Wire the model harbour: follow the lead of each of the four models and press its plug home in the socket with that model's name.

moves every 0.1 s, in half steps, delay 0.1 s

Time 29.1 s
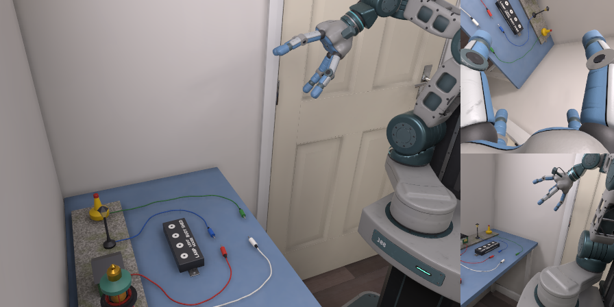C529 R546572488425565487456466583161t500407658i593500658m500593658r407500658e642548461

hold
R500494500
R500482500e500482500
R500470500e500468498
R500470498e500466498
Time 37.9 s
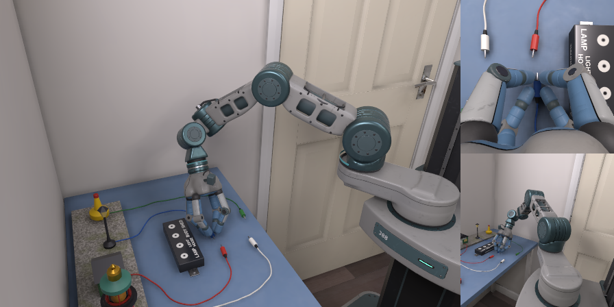C529 R492671449523583449411539524019t500482656i518500656m500520656r481500656e531579480

R482460512502520500500
R468456519504538500500
R459462523506550500500e526468513
R455474523504554502500e524472513
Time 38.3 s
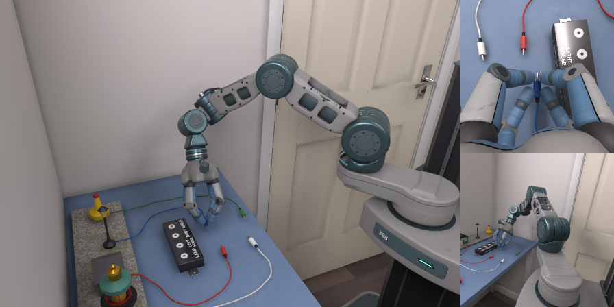C529 R485663452510585448420538546019t500482656i518500656m500520656r481500656e535573482

R453486525500558502500
R450494519498558502500
R454500511496552502500
R462506505496544502500
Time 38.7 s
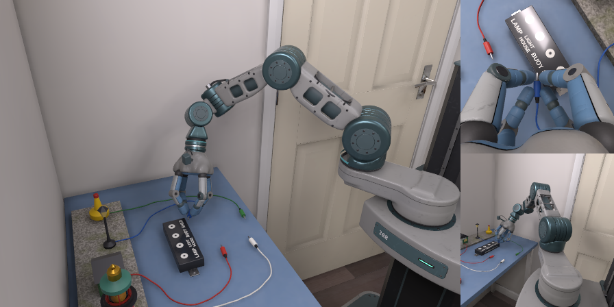C529 R475661456488584447444538574019t500482656i518500656m500520656r481500656e538568483

R474510497496530502500
R484510490498516500500
R494506492500508500500
R498502496
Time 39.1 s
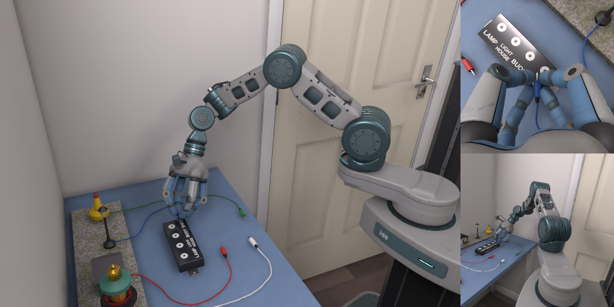C529 R470663455480583448456540581019t500482656i518500656m500520656r481500656e538568482

hold
R500500500
hold
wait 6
R500504500
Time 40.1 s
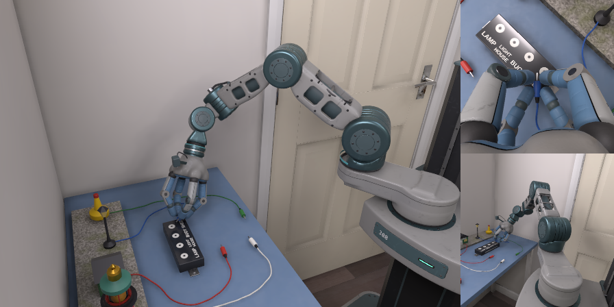C529 R470663455479583448456539581019t500482656i518500656m500520656r481500656e538567482

R502508502
R502510502
R502510502
R500508500
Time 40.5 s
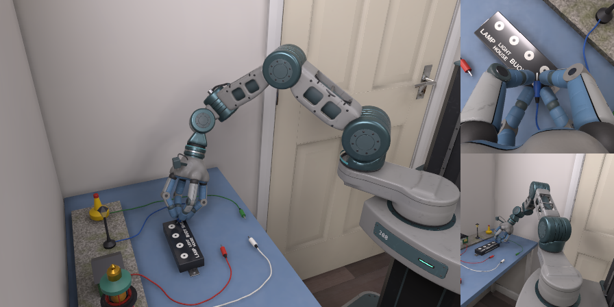C529 R471665455479583448456539581019t500482656i518500656m500520656r481500656e538568482

R500506500
Rt500498500i502500500m500500501r500500501
R500498500t500496501i504500501m500502501r497500501
Rt500495501i506500501m500504501r496500501
